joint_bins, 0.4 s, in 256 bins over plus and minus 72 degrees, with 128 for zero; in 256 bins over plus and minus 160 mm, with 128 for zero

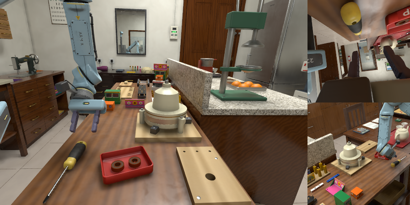R joints 2 47 7 129 -73 63 -18, 371 -95 91, -38 -63 -68, 86 -51 0, 49. Torso joints 581. Base. Camera 323 -576 312, 53 79 -31, 84 -55 2

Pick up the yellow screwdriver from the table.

123 137 127 131 125 125 141 174 128 128 128 128
